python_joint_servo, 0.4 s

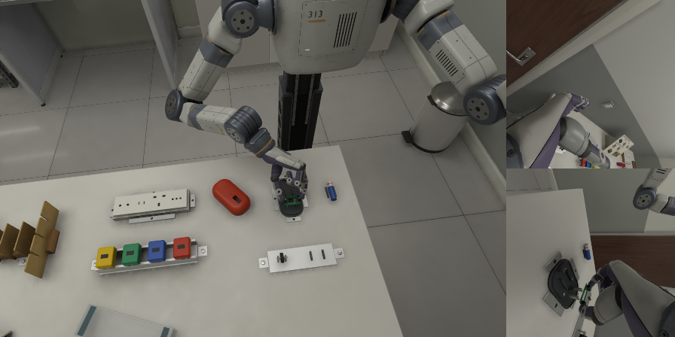R joints 6 39 -16 133 50 -62 -64, 474 -150 48, 72 0 -69, 1 100 0, 23, tips 15 21 124, 15 73 126, 6 45 64, -10 42 58, -22 41 52. L joints 66 22 -2 99 66 -87 101, 606 150 481, 15 -99 2, -91 -13 39, 96, tips 15 12 123, 21 -106 124, 4 -106 125, -13 -107 122, -28 -104 102. Torso joints 848. Camera 848 -258 768, -55 2 -84, 11 99 -5
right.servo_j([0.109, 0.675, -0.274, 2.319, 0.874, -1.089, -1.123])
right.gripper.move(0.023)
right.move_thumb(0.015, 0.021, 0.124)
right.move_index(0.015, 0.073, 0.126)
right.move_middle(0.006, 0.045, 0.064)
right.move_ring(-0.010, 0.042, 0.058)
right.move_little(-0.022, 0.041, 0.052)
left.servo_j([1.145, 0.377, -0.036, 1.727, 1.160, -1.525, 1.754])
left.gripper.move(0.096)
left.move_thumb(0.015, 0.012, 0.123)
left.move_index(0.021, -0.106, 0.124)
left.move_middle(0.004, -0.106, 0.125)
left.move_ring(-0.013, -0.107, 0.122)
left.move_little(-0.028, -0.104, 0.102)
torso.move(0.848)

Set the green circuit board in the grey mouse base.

right.servo_j([0.074, 0.678, -0.265, 2.315, 0.877, -1.048, -1.144])
right.gripper.move(0.008)
right.move_thumb(0.016, 0.028, 0.123)
right.move_index(0.016, 0.066, 0.125)
right.move_ring(-0.010, 0.041, 0.058)
right.move_little(-0.021, 0.041, 0.052)
